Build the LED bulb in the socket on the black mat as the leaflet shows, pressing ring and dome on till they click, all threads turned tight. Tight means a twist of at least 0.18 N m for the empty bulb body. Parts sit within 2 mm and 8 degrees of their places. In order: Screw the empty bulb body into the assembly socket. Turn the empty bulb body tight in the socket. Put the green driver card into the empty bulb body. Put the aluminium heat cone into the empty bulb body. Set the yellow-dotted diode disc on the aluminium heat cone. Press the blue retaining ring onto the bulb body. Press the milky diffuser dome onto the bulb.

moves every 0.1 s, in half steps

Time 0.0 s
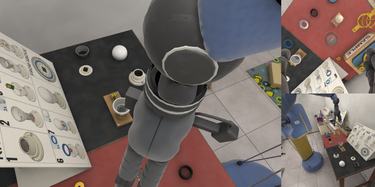C557 R513593281500600500460500408152t500408677i515590678m485590678e574485370

R501498498
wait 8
R502496497500496500500t500501500i500499500m500499500
R501484498500474500500t500509500i500491500m500491500e522458482
R500468503500450500500t500512500i500488500m500488500e534436476
R500454513500434500500t500511499i500489499m500489499e534442486
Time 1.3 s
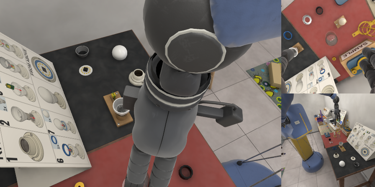C557 R512590281500600500479500402142t500417677i515581679m485581679e578477367

R496454525500426500500t500508499i500490499m500490499e525464504
R488466547500420500500t500506500i500489500m500489500
R485482564500416500500t500506500i500488500m500488500
R484500572500412500500t500506500i500488500m500488500
R484514569500410500500t500507500i500488500m500488500e521480519
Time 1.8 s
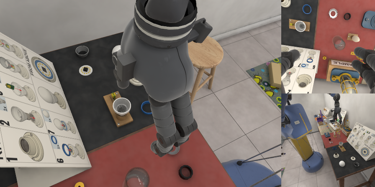C557 R509584297500600500560500420110t500429677i515562678m485562678e586468372

R485526564500408500500t500508500i500488500m500488500e517484511
R486532560500406500500t500509500i500488500m500488500e514488508
R487540559502406501500t500509500i500489499m500489499e508492506
R487542556502404501500t500509500i500495500m500495500e506494502
R489548553500402500500t500510500i500496499m500496499e501496498
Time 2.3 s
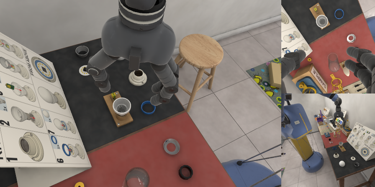C557 R505595314501600500600499497083t500443677i515548678m485548678e590464374

R489552550500402500500t500510500e499500494
R488556547499400502500t500501500e495502491
R491560544499400502500t500501500i500497500m500497500
R491564541499400502500t500502500i500499500m500499500
R493568535499402502500t500502500i500499500m500499500
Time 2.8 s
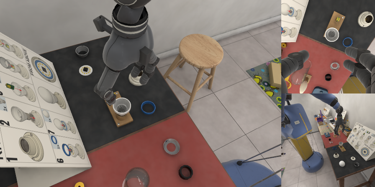C557 R502610326501600500569499573074t500448677i515545677m485545677e589464371

R495568529502404501500t500505499i500497499m500497499e479516468
R495564522502408501500t500508499i500495499m500495499e478514463
R497556513499414502500t500502500i500502500m500502500e477526484
R498550509499420502500t500500499e472544526
R501544506499426502500e471558553
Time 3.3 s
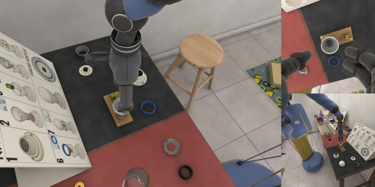C557 R500628332500600500484500599069t500453676i515545677m485545677e583470367

R500534503500432500500e474558556
R500524500500448500500e481546541
R501508496502474501500e488524519
R502498494502494501500e493510505
R502496497e497506500
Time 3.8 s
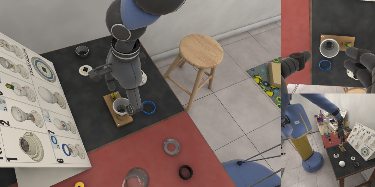C557 R500633332500600500455500589070t500453675i515546677m485546677e580478376

hold
R500508500
R498524499e480540522
R498540499e473562537
R500548500e473568537
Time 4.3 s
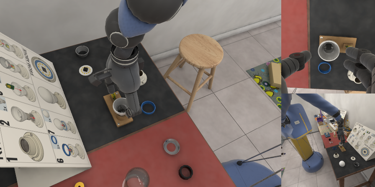C557 R500639333500600500455500589070t500453675i515546677m485546677e577484380

R501546498e476564530
R500532497e483550522
R501518496e488534516
R502506497500500500500e492518507
hold
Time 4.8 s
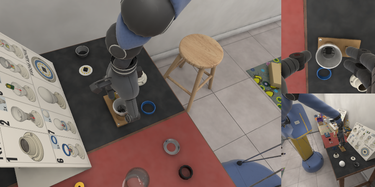C557 R500646333500600500455500590070t500453675i515546677m485546677e573494385

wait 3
R501496496
hold
R502496497
hold
hold
Rt500503501i500497501m500497501
Rt500502502
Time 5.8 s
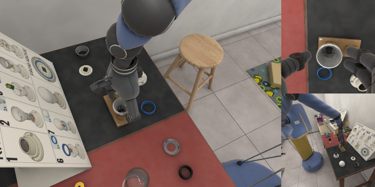C557 R500646332500600500455500590069t500454675i515545677m485545677e574494385

Rt500507500i500493499m500493499
Rt500509499i500493499m500493499
Rt500509499i500493499m500493499
Rt500508499i500493499m500493499
Rt500507500i500494499m500494499
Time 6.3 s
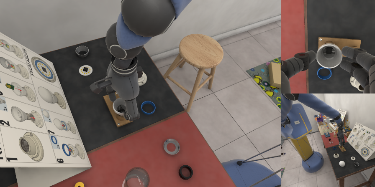C557 R500646332500600500455500590050t500464675i515536676m485536676e574494385

Rt500507500i500494499m500494499
Rt500507499i500494499m500494499
hold
hold
R500480497e502510514
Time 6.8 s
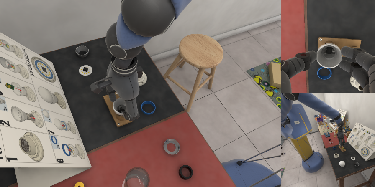C557 R500646332500600500455500590048t500465676i515535676m485535676e574494385

R503462500e506510528
R508454516
R514454534
R521460560
R528470581
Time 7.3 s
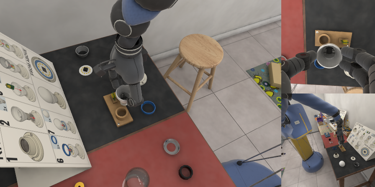C557 R503635340500600500456500590048t500465676i515535676m485535676e580490395

R531480590
R531484590
R529490586e539516579
R529496579e536526577
R525506568
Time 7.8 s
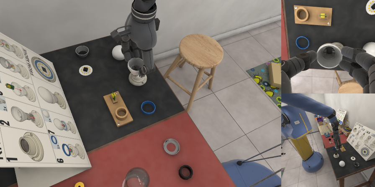C557 R511632365500600499455500590048t500465676i515535676m485535676e592489415

R519510550
R512518530
R506522512
R503514502
R501502498
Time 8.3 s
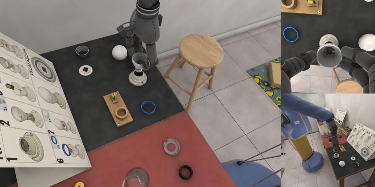C557 R513637373500600500455500590048t500465676i515535676m485535676e595492420

hold
hold
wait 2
R500502497498500499500
R501508496496500499500
R500510497
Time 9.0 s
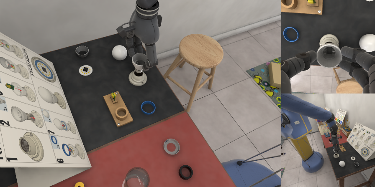C557 R513638373501600499455501590048t500465676i515535676m485535676e594493421

R501508498
R501508496
R501508496
R500508497
R501508498
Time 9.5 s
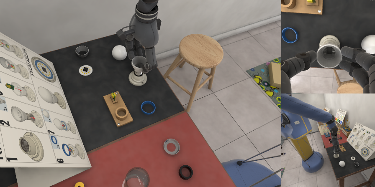C557 R513641373501600498455502589048t500465676i515535676m485535676e593495421

R501508498
R501508498
R501506498
R502504497
R501504496
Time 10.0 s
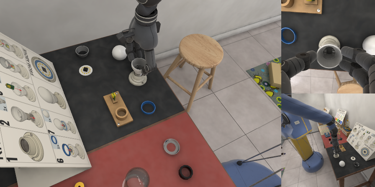C557 R513644373501600498455502590048t500465676i515535676m485535676e593497421

R500504497
R501496498
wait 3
R501496496
hold
R500498497500502500500
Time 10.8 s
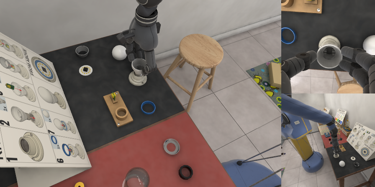C557 R513644373501600498456502590048t500465676i515536676m485535676e593497421

R500498497500530500500
R500498497501570498500
R500500497501594498500
R498498496501600498500
R500498497501600498500e498538519
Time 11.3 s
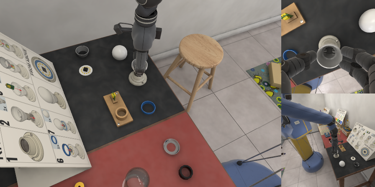C557 R513644373501600498517502599048t500465676i515535676m485535676e593504427

R500500497501600498500
R500498497501600498500
R501498498501600498500
R501498498501600498500e499534514
R501498496501600498500
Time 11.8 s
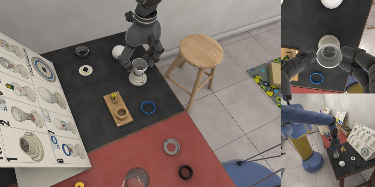C557 R513644373500600498590501544048t500465676i515535676m485535676e594513432

R502498497501600498500
R501498498500600497500
R502498497500600497500e499536512
R502498497502600497500
R502498497502600497500e498532509
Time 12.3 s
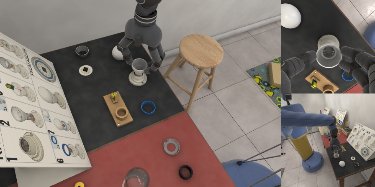C557 R513645373500600498589499454048t500464676i515535676m485534676e594522436

R502498497500598497500
R502498497500596497500e498528506
R504498495500596497500
R502498494501596498500
R504500495501594498500
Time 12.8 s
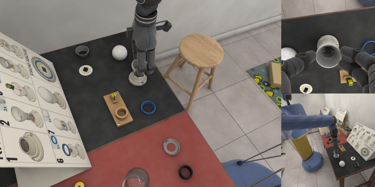C557 R513645373500600499517499401048t500464676i515535676m485533676e595529438

R504500495500594497500e498526503
R502500494500596497500
R502498494500596497500
R502498494500594500500
R502500494501596498500e501526506
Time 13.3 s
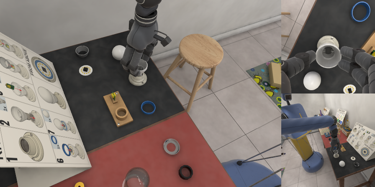C557 R513645374501600499441499419048t500463676i515534676m485533676e595536440

R502498494500594497500e499516502
R501498493500592497500e497490495
R502500494500590500500e498490496
R502498494500590500500
R501498496500592500500
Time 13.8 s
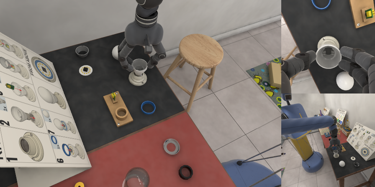C557 R514645373500600499400500502047t500464676i515534676m485534676e595537440

R501500496500576497500
R501498496501540498500
R501498496500510500500
hold
hold
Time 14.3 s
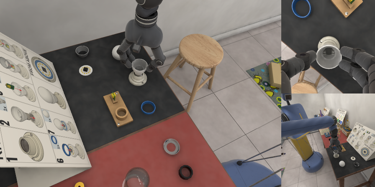C557 R514645373501600498407501537047t500464676i515534676m485534676e595540441

Rt500493500i500505500m500505500
hold
R500498497500500500500t500492501i500505501m500506501
R500498497t500496500i500506500m500506500
Ri500504501m500504501
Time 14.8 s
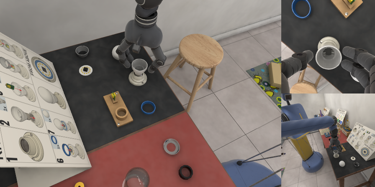C557 R513645373501600498407501537061t500457677i515540676m485541676e595540440

Rm500502501
Ri500500501m500500501
Ri500500501
Rm500500501
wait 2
R501498498500464500500e497454490
R501498498500426500500e499440489
R502494497500410503500
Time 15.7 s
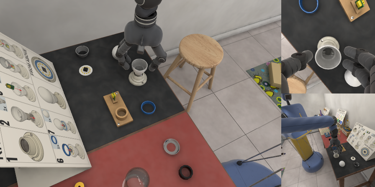C557 R513645373501600498401501510064t500456676i515542678m485543678e595532439

R504498498499406502500e499480494
R501496498499406502500
R501496498499404502500e497474490
R501498498500406503500
R502498497500406503500
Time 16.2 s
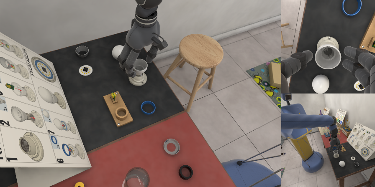C557 R513645373501600498429499429064t500456676i515542678m485543678e595525437

R501496498499404502500e497478490
R501496498499402502500
R501496498500400503500
R501498498500406503500
R501498498500412500500
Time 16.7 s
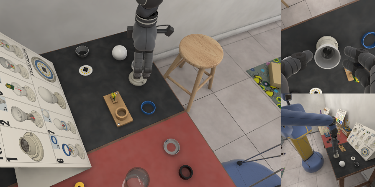C557 R514645373500600498513498401064t500456676i515542678m485543678e594519435

R501496498500414500500
R501496498499408502500
R501498498499402502500
R503498500500400503500e497472485
R500496497499400504500
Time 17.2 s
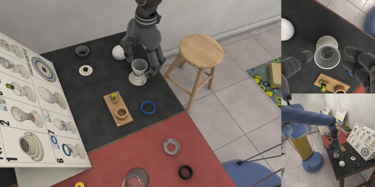C557 R514645373501600498585498447064t500456676i515542678m485543678e594512431

R502496497499400502500
R504498498499410502500e495474481
R501496498499446502500
hold
R501498498500498500500
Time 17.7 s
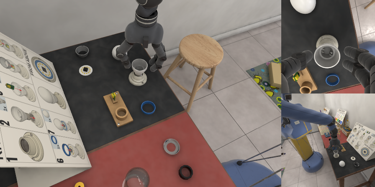C557 R514645373501600498600499506064t500456676i515542678m485543678e594506428

hold
hold
Rt500507501i500494501m500493500
Rt500506501m500496501
Rt500512498i500491498m500491498
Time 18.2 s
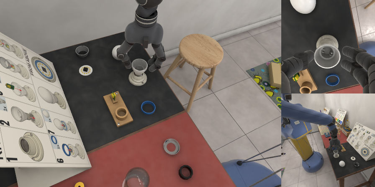C557 R514645373501600498600499506055t500460677i515538679m485539679e593506428

Rt500514496i500491498m500491498
Rt500513497i500491498m500491498
Ri500491498m500491498
Rm500491498
Rm500492498
Rt500512497m500493498
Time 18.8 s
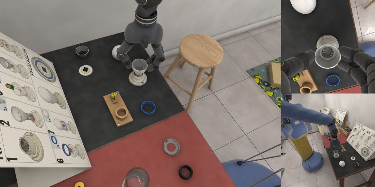C557 R513645373501600498600499506047t500462676i515532677m485531677e593506428

hold
hold
R502496497501542498500
R504496495501584498500
R502496497501600498500e501536518
R504498495501600498500
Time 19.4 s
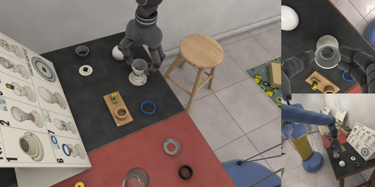C557 R513645373501600498587499450047t500462676i515532677m485531676e594511431

R502496494501598498500
R502496494501598498500e497538513
R501496496500600497500
R499496494500598497500e497536510
R499496494501598498500
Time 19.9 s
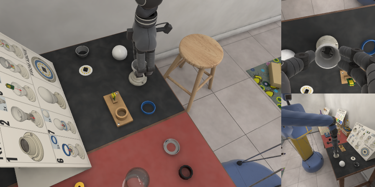C557 R513645373500600498523498403047t500462676i515532677m485531676e594520435

R499496494501598498500e497532508
R499496494500598497500
R499496494500598497500
R498496496501598498500e498530506
R498496496501598498500
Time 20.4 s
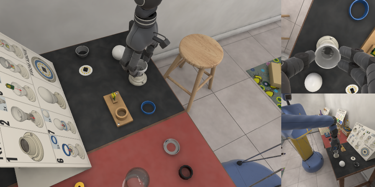C557 R513646373501600499437499423047t500462676i515532677m485531676e594527437

R498496496501598498500
R498496496500598500500e501530508
R498496496500600500500
R498496496500598497500e499526504
R497496498500598497500
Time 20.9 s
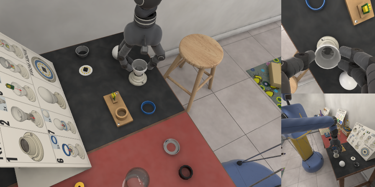C557 R513646373501600498401501512047t500462676i515531677m485531676e595534439

R497496498501582498500
R500496497500546500500
hold
R498496496500502500500
hold
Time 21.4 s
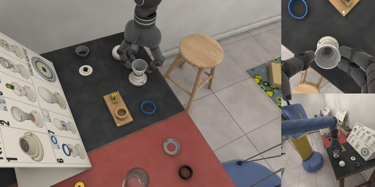C557 R513646373501600498409501541047t500462676i515531677m485531676e595538440

Rt500494500i500506500m500506500
Rt500491500
Rt500490500i500507500m500507500
Rt500495500i500507500m500508500
Rt500501500i500507501m500507501
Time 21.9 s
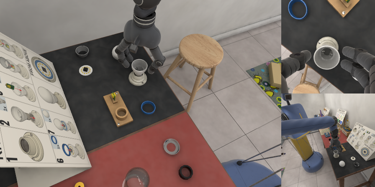C557 R512646373501600498409502541065t500453676i515540677m485540676e595538440

Rt500503500i500504501m500504501
Ri500502501m500501501
Rm500500501
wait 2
R501496498502460501500e498488496
R501496498500420503500
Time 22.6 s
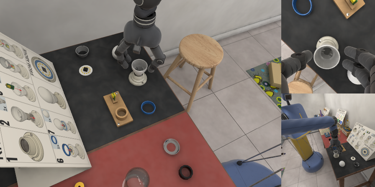C557 R512646373501600499402501521065t500455676i515543678m485543678e595537439

R502496497499404502500e498476493
R504498498500404500500
R501496498500404503500
R501496498499404502500e499480494
R502496497499404502500
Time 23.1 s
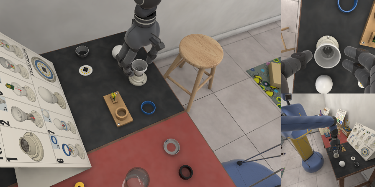C557 R513646373501600498423500436065t500455676i515543678m485543678e595530438

R502498497500406503500e496476489
R502496497500404503500
R502496497499404502500
R501498498499404502500e497478490
R501498498499402502500
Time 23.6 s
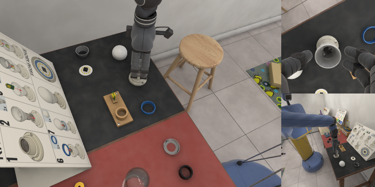C557 R513646373501600498503498400065t500455676i515543678m485543678e594523436

R502496497500400503500
R501496498500402503500e496474486
R501498498500400503500
R501496498499398502500e495466481
R504498498499400502500
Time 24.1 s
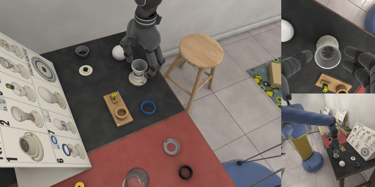C557 R513646373501600498577498437065t500455676i515543678m485543678e594514432

R501496498500400503500
R502498497500400503500
R502496497499400502500e495468478
R504496498499400502500
R502496497499400502500
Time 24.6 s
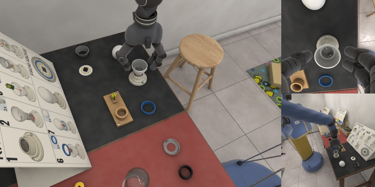C557 R513646373501600498597500526065t500455676i515543678m485543678e593504426

R502498497499400502500e494470475
R501496498500420503500
R501496498500460503500
R501498498500490500500
hold
